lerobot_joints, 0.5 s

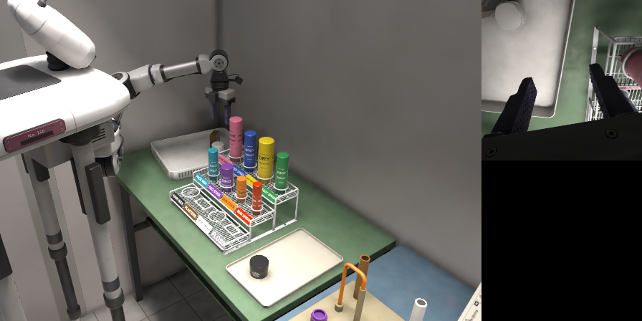R joints -48 103 76 92 76 102 133, 762 -4 221, 0 -2 -100, -1 -100 2, 58. Torso joints 587. Base. Camera -381 -1081 958, 66 56 -51, 65 -76 1
{"j1.pos": -47.5, "j2.pos": 102.9, "j3.pos": 76.4, "j4.pos": 92.2, "j5.pos": 75.7, "j6.pos": 102.0, "j7.pos": 132.9, "grip.pos": 53, "t1.pos": 586.9, "forward.pos": 0.0, "left.pos": 0.0, "turn_left.pos": 0.0}

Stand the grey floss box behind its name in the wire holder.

{"j1.pos": -38.7, "j2.pos": 96.5, "j3.pos": 85.1, "j4.pos": 77.5, "j5.pos": 84.4, "j6.pos": 95.3, "j7.pos": 140.0, "grip.pos": 53, "t1.pos": 586.9, "forward.pos": 0.0, "left.pos": 0.0, "turn_left.pos": 0.0}
